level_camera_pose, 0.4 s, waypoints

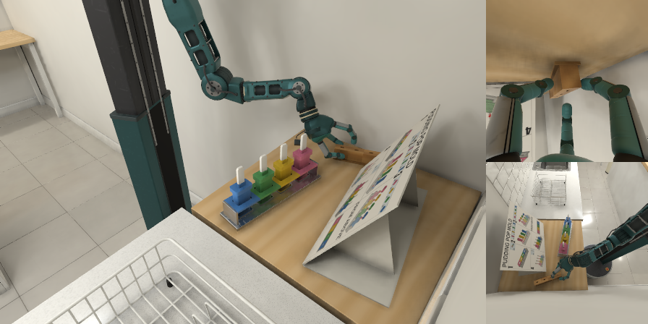R 303 593 887, 77 64 -1, 43 -50 75, 49, tips 0 -34 152, 28 16 152, -29 16 152. Base. Camera 1549, -3 59 81, 100 5 0
R576648472577564499543450575049t500500500i500500500m500500500 B500500500

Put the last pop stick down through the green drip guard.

R576649472577564499543450575044t500505500i497498500m504498500
